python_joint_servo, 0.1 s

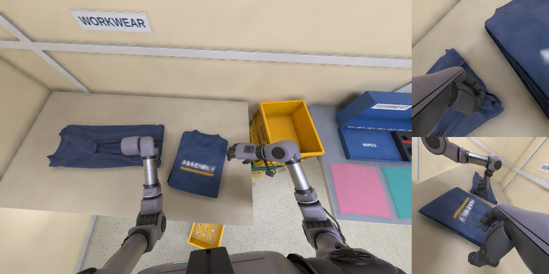R joints -7 29 114 -115 82 129, 336 -173 134, -5 10 -99, 40 91 7, 58, tips 14 10 124, 24 83 126, 5 83 125, -14 83 122, -36 83 110. L joints 8 -2 99 0 -100 -13, 411 261 39, -48 11 -87, -85 20 49, 0, tips 16 -54 118, 22 -63 125, 5 -61 125, -12 -56 121, -30 -57 110. Torso joints 595. Base. Camera 216 -6 802, 36 -4 -93, -11 -99 0
right.servo_j([-0.123, 0.504, 1.986, -2.001, 1.435, 2.250])
right.gripper.move(0.058)
right.move_thumb(0.014, 0.010, 0.124)
right.move_index(0.024, 0.083, 0.126)
right.move_middle(0.005, 0.083, 0.125)
right.move_ring(-0.014, 0.083, 0.122)
right.move_little(-0.036, 0.083, 0.110)
left.servo_j([0.133, -0.035, 1.736, -0.004, -1.744, -0.226])
left.gripper.move(0.000)
left.move_thumb(0.016, -0.054, 0.118)
left.move_index(0.022, -0.063, 0.125)
left.move_middle(0.005, -0.061, 0.125)
left.move_ring(-0.012, -0.056, 0.121)
left.move_little(-0.030, -0.057, 0.110)
torso.move(0.595)
base.move(0.000, 0.000, 0.000)

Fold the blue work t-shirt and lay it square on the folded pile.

right.gripper.move(0.057)
right.move_thumb(0.015, 0.010, 0.124)
right.move_middle(0.005, 0.083, 0.126)
left.servo_j([0.155, -0.044, 1.706, -0.011, -1.727, -0.234])
left.move_thumb(0.020, -0.077, 0.103)
left.move_index(0.020, -0.038, 0.115)
left.move_middle(0.005, -0.048, 0.119)
left.move_ring(-0.012, -0.055, 0.121)
